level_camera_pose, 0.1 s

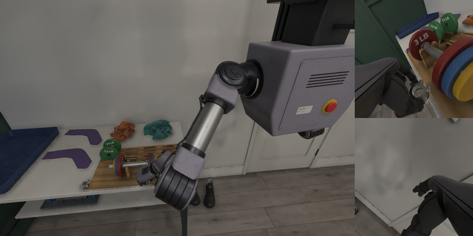R 619 623 1120, 0 100 0, -22 0 98, 96, tips 15 -12 123, 26 105 124, 5 106 125, -16 106 122, -40 102 103. L -184 717 586, -8 98 18, 100 8 3, 20, tips 14 -22 124, 22 -69 126, 5 -44 65, -12 -41 58, -27 -39 53. Base. Camera 1590, -1 51 86, 100 2 0
R655656530500600500478500598096t500500500i500500500m500500500r500500500l500500500 L454679397492598518600508503020t500500500i500500500m500500500r500500500l500500500 B500500500

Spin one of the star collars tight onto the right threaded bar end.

L454672397482598511598519495005t505469490i497531487m500500498r500499499l500499498
